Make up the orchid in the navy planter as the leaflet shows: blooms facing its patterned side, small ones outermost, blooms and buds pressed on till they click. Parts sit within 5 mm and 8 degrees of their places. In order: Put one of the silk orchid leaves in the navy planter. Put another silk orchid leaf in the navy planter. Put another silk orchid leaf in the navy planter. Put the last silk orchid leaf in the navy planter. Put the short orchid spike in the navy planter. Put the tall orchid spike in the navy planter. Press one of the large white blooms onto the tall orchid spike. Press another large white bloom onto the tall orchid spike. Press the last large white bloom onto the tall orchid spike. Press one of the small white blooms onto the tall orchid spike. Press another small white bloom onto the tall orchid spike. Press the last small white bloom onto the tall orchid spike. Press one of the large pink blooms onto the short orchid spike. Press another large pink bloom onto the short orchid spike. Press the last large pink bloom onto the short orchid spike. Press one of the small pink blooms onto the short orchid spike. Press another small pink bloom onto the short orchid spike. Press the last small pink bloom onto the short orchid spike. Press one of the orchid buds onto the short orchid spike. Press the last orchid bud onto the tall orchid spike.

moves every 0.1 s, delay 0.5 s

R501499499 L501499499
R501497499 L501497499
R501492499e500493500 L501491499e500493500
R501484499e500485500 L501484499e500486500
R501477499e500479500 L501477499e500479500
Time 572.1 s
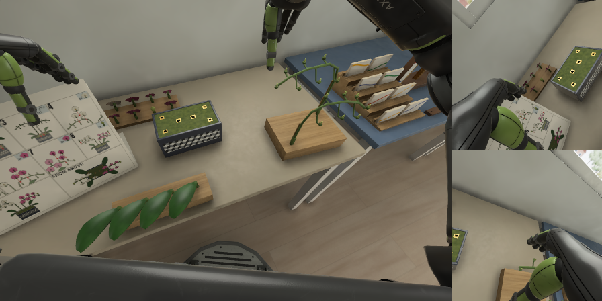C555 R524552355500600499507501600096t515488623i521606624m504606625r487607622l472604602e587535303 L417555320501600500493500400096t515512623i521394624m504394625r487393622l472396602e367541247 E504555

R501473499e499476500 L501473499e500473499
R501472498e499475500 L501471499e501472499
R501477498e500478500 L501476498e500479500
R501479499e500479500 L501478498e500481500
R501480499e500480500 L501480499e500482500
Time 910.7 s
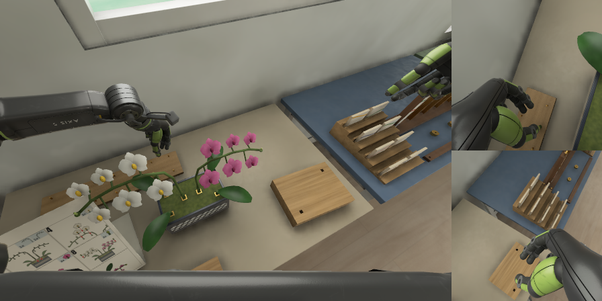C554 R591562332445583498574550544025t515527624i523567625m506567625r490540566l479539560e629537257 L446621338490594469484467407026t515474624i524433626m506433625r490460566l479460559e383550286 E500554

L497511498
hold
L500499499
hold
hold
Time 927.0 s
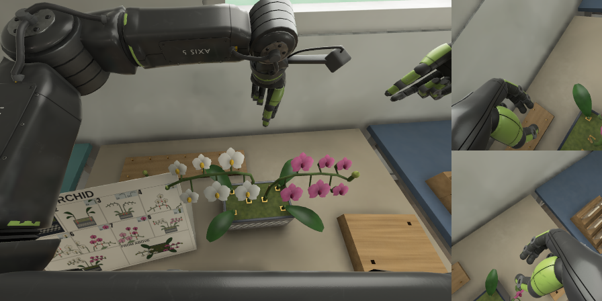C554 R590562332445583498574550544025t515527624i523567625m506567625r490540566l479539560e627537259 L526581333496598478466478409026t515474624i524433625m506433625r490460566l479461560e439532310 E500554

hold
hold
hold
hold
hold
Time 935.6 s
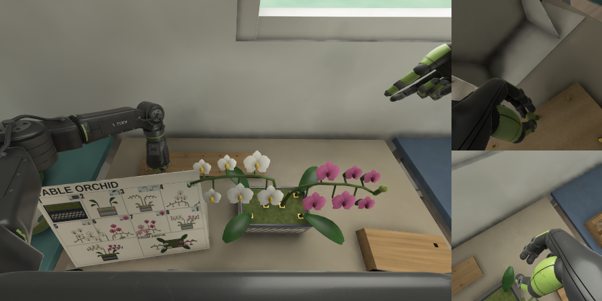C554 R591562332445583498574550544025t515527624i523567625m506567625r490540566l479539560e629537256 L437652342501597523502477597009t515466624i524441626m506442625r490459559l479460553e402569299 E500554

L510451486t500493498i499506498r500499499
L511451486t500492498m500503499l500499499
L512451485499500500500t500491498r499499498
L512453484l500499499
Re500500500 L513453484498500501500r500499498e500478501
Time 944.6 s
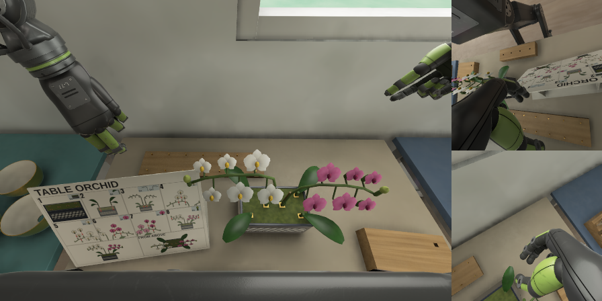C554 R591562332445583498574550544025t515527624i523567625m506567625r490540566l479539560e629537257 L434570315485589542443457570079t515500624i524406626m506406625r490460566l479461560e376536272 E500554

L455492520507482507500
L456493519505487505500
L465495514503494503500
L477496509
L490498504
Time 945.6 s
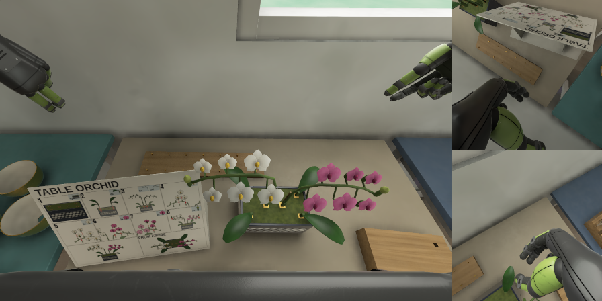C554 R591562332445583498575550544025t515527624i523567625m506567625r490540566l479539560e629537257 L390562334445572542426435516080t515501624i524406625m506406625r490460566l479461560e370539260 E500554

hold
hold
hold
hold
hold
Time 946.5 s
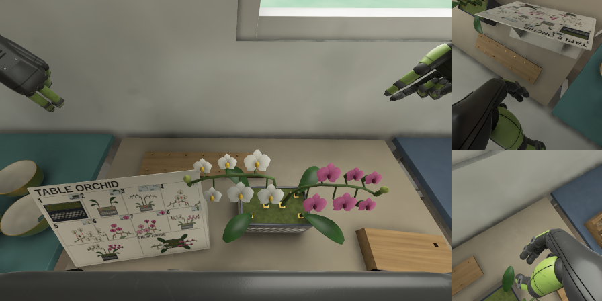C554 R591562332445583498575550544025t515527624i523567625m506567625r490540566l479539560e629537257 L390562334445572542426434516080t515501624i524406625m506406625r490460566l479461560e370539260 E500554

done
